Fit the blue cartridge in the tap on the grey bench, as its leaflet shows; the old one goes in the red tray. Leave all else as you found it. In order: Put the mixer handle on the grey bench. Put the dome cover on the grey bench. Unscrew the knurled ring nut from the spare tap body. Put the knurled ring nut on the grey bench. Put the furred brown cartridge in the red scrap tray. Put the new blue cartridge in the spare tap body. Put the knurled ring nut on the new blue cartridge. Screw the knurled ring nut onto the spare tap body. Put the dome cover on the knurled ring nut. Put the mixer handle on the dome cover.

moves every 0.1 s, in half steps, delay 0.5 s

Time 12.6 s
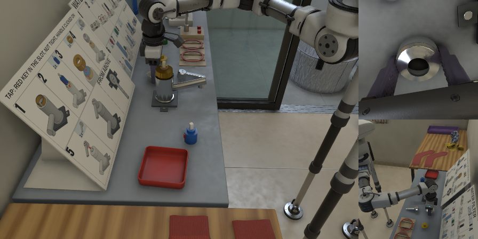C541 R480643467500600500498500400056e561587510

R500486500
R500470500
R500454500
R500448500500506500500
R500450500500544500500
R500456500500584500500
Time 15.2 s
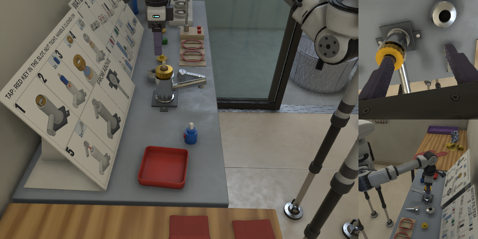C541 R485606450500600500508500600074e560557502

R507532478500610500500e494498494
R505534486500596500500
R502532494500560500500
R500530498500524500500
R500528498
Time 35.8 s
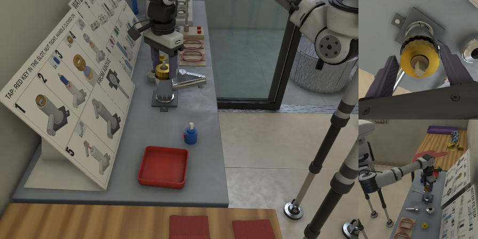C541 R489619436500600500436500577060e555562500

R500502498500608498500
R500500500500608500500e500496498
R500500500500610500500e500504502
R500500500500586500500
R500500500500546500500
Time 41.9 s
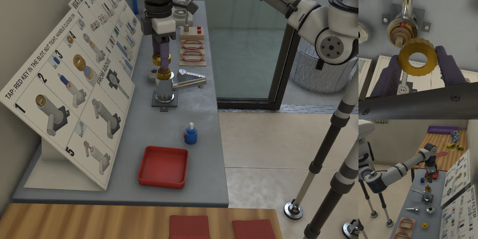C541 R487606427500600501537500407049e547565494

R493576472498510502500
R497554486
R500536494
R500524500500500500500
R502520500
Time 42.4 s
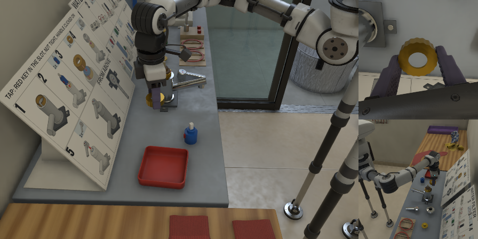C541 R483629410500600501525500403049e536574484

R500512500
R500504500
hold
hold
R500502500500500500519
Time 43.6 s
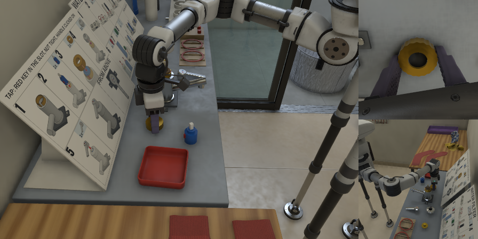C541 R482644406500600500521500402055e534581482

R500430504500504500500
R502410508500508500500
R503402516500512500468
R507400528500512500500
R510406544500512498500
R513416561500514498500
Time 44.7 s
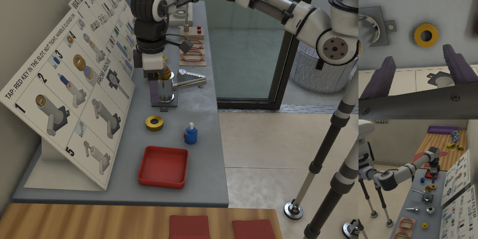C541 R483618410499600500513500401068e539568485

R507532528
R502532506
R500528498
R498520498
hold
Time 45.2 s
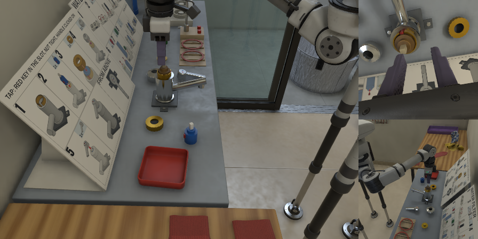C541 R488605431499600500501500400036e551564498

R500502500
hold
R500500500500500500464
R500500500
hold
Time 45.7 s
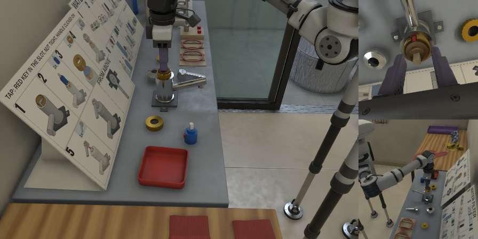C541 R489613436500600500498500400036e553568501

hold
hold
hold
hold
hold
hold
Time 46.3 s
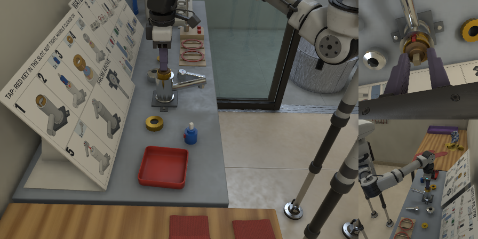C541 R489613436500600500498500400026e553568501

hold
R500478498
R500454498
R500436498
R500436492500504500500
R500456462500520500500
R499480426500540500500
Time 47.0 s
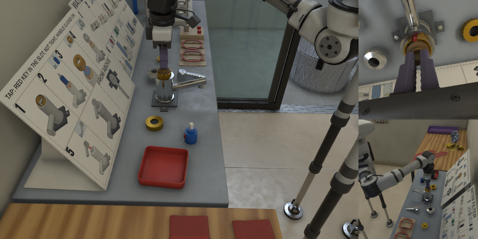C541 R489613437500600500498500400008e553568501

R500504400500552500500
R501516390500556500500
R501524388500556500500
R499528388500558500500e447508432
R501532388500558500500e447516430
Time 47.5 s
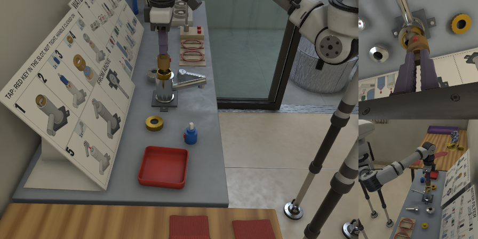C541 R489600431500600500489500401008e552561497

R501536388500558500500
R501538390500558502500
R501540390500558502500
R499544392498558502500
R499546398498556500500
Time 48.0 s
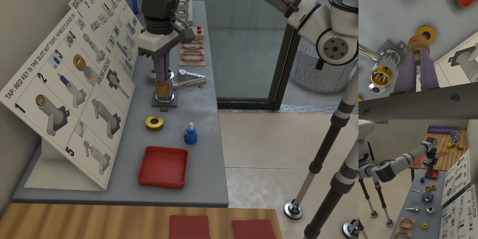C541 R490605403500600501443501418008e541557481

R500548418498550500500
R501544440500538500500
R501528468500522502500
hold
hold
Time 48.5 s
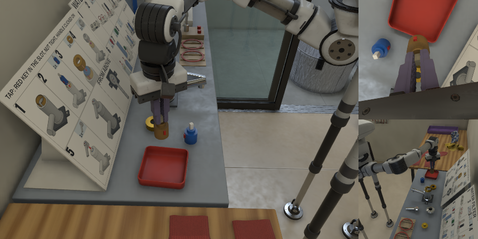C541 R490614378500600501412500453008e530559459

hold
R502518508
R503536514
R503542512
R502534504
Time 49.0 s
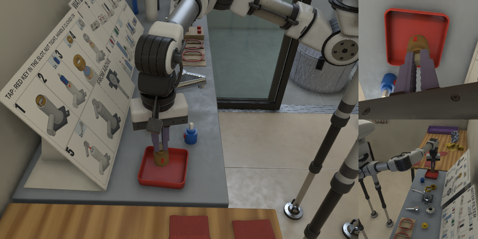C541 R490623364499600500402500479008e526561448

R502520500
hold
R500500500
hold
R500500500500500498518
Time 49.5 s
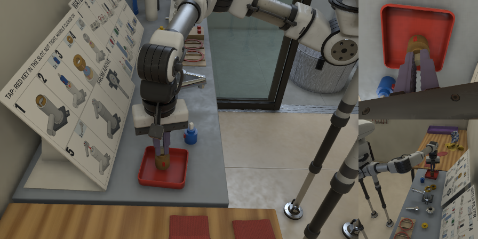C541 R490628366500600500402500479008e526564450

R500500500
hold
hold
R500496500
R500474500
R502450504500508500530
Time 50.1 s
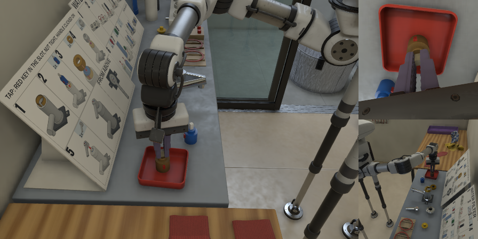C541 R491631366500600500402500479008e525565450

R511440521500540502500e511482523
R524446539500576500500e512496547
R535464558500598500500e517500565
R543478568500606500500e525490573
R547494572502606500500e527500577
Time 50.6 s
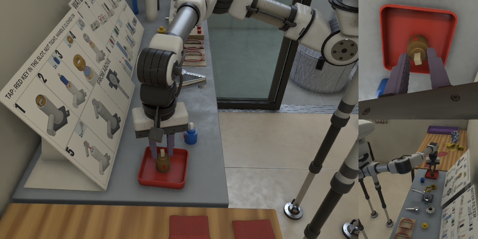C541 R491629366500600500402500479026e526564450

R545506568500604498500e531494571
R534522554500590498500e526500555
R522526537500570498500e510520536
R511520519502540498500e499530522
hold
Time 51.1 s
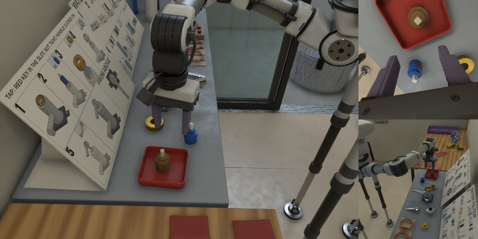C541 R497618377499600500409500541056e530561463

hold
hold
R514522509500500500480
R525542515
R521550513
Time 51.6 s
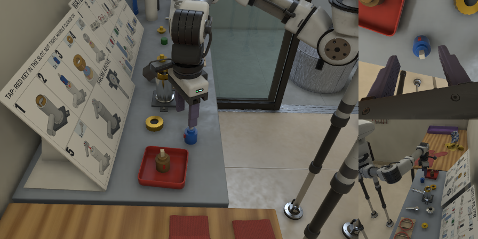C541 R505622389500600500456500590056e535564476

R508544504
R502528498
hold
R500500500
R500500502500500500464
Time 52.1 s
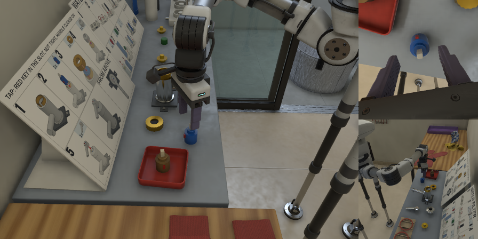C541 R507626391500600500457500590056e535566478

hold
R500500500
hold
hold
hold
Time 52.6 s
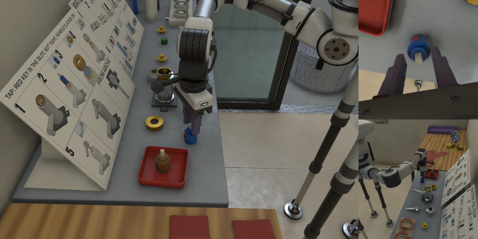C541 R508632391500600500457500590036e535568478

R500488500
R498474502500494500500
R493458516500462500500
R486446533500426500500
R480442551500400500500
R473442561500388500500
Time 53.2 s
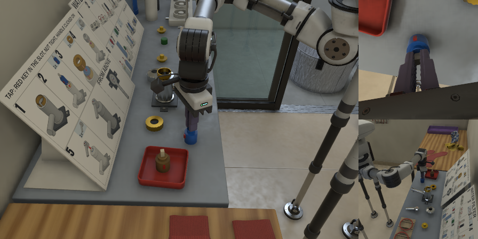C541 R508632391500600500457500590008e535568478

R471446567500384500500
R471450569500382500500
R471452571500382500500
R471454573500384500500
R469458573500386500500
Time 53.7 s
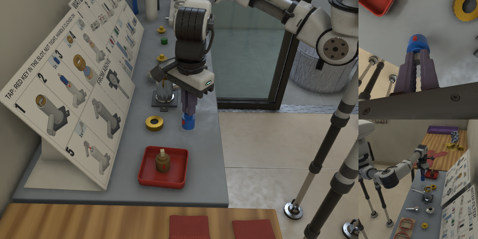C541 R506621397500600500423500563008e538567483

R469462571500386500500e519508525
R469470573502388502500e525492525
R471476575502390502500e523494523
R475494563500400500500e525488521
R480514547500416500500e529474519
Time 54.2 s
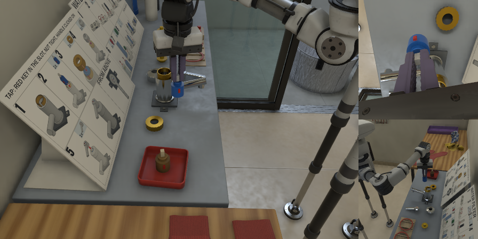C541 R498608415500600500406500466008e543572492

R489516526502446500500e523474513
R496506510e512482505
R500502500500496500500e502496500
R500500500
hold
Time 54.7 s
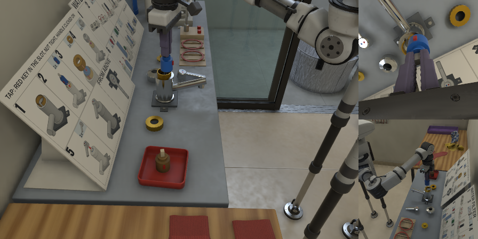C541 R491601432500600500467500406008e549572498

R500502500e504496502
R500506500e506486500
R500514500e510478500
R500526500e508488502
R500532500
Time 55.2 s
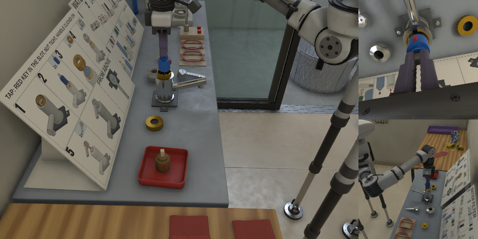C541 R489604436500600500498500400008e552568500

R500534500
R500532500
R500526498
R500516498
hold
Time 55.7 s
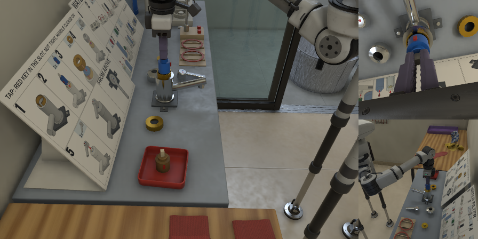C541 R489606437500600500498500400008e553565500

hold
R500504500500498500518
hold
hold
hold
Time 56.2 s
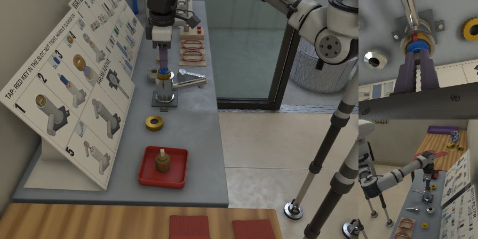C541 R489613437500600500498500400008e553568501

hold
hold
R500490500
R500464500
R499446484500498500540
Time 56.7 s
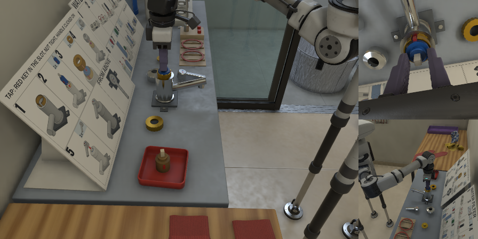C541 R489614437499600500498500400026e553568501

R494452448500492500540
R492480414500486498540
R489518395500482500540
R489554397500482500540
R490582413500482500500
R493594436498484500500
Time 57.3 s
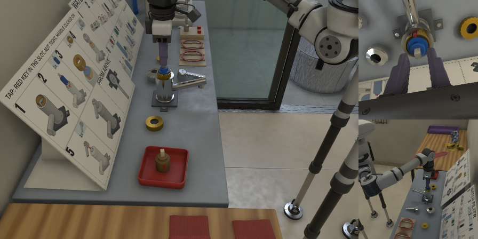C541 R489608436499600500499500400026e553566500

R498590462498486500500
R499570482498488500500
R500536494
R500512500500498502500
hold
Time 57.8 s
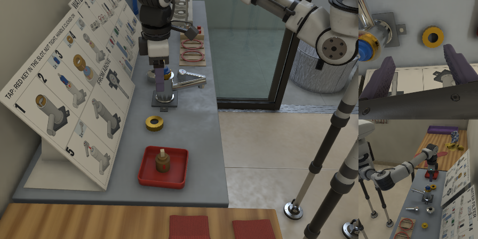C541 R487614412500600501513501401074e539568486

hold
R494514500
R488530497
R484546495
R484552495
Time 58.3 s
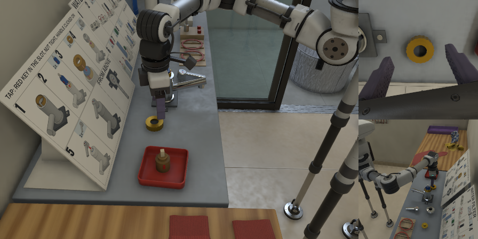C541 R486629407500600500521500402074e536575484

R490552496
R496544498
R498526500
R500510500
hold
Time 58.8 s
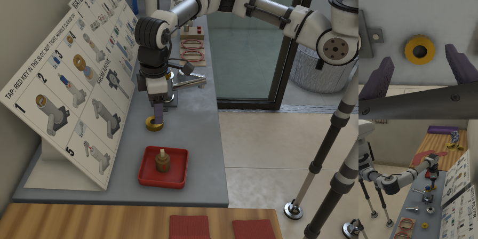C541 R484634407500600500521500402074e535578483

R500500500500500500463
hold
hold
hold
hold
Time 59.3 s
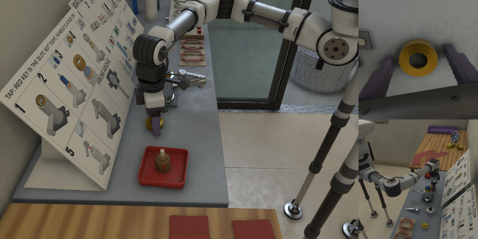C541 R483643406500600500521500402074e534582482

hold
hold
hold
R500488500
R500472502
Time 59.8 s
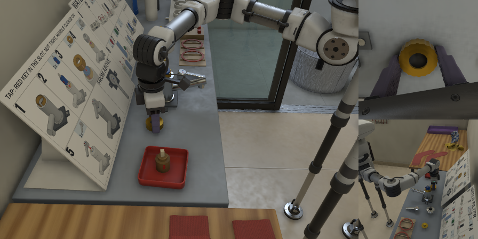C541 R483643406500600500521500402050e534582482

R500442506500496500500
R502416510500490500500
R505396522500486500500
R508392536500486500500
R511398557500486500500
R515410573500486498500
R520428589500486498500
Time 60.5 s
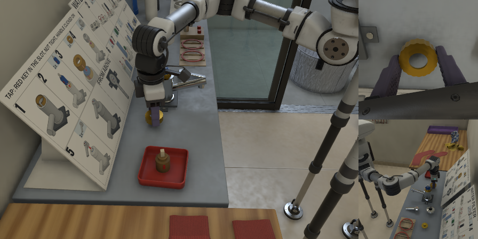C541 R483638406500600500522500403050e534579482

R522448595500486500500
R518480587502488500500
R513506567502490500500
R506514536
R503506512500498500500
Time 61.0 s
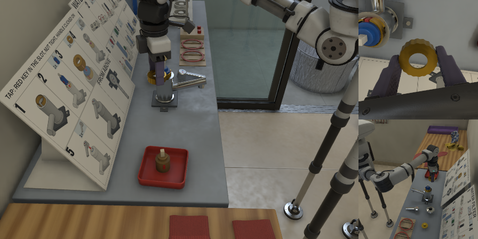C541 R485610420500600500535500406050e542568489

hold
hold
R498502500
R496508500
R498522500
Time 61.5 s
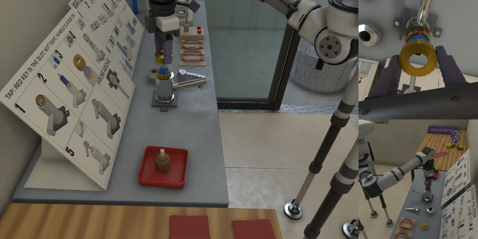C541 R489607437500600500543500410050e552568500

R500534500
R500540500
R500540500
R500534500
R500528500
hold
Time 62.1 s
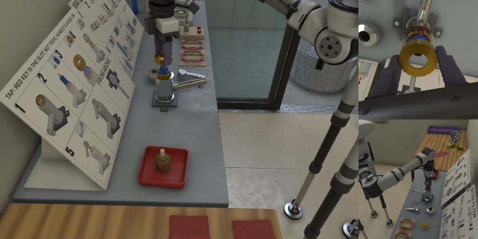C541 R489609437500600500543500410050e552569500

R498506500
hold
hold
R498506500500546500500
R498506500500592500500
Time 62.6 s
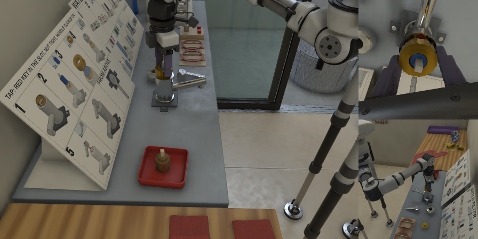C541 R489617437500600500543500410050e552574502

R498506500500614500500
R498506500500616500500
R498506498500618500500
R498506498500618500500
R498508498500618500500
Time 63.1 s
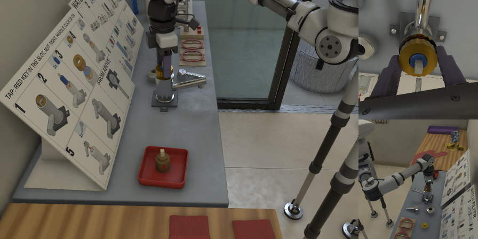C541 R489618437500600500524500403049e552573502

R498508498500616500500
R498508498500616500500
R498508498500618500500e502492498
R498508498500618500500e500496498
R498508498498618500500e500496498
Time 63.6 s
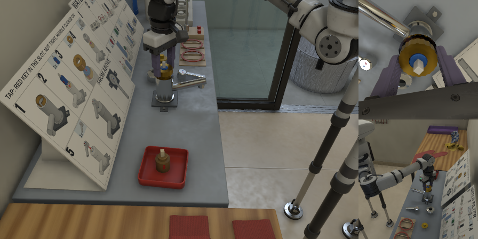C541 R489618437500600500430500429050e554567501

R498508498498618500500e498508502
R498508498500618500500e498504500
R498508498500616500500e500496498
R498508498500616500500e498504500
R498508498500618500500e498502500
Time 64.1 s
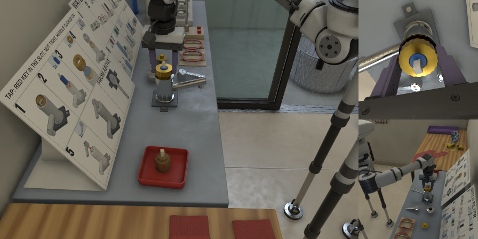C541 R489618437500600501403500523050e555562500

R498508498500618500500e498504500
R498508498500618500500e498504500
R498508498500618500500e500496498
R498508498500618500500e498506502
R498508498500616500500e500504502
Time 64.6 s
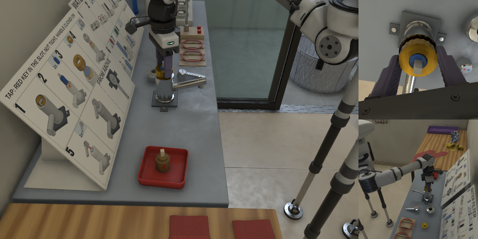C541 R489618437500600500470500595049e555561500

R498508498500616500500e500500500
R498508498500610500500e498508502
R498508500500572500500e496516504
R498506500500530500500e498510502
hold
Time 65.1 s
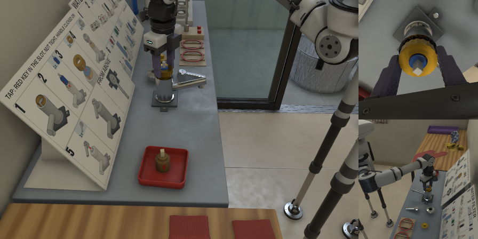C541 R489618437500600500558500581050e555561500

hold
R498508498500500500511
hold
hold
hold
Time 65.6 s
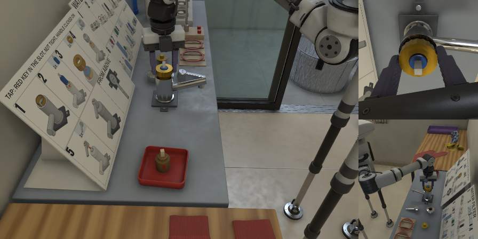C541 R489618437500600500598500522049e555563500

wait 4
R500498502500494500500
R500498502500458500500
R500498500500416500500
R500500500498394500500
R500500500500390500500
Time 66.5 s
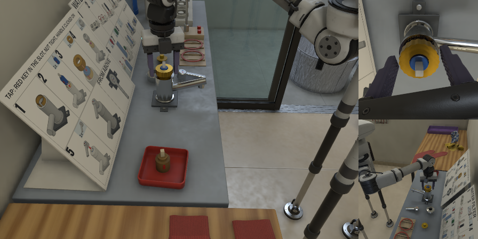C541 R489619436500600500597500522060e555563500

R500500500500390500500
R500500500500390500500
R500500500500390500500
R500500500500388502500
R500500498500388500500
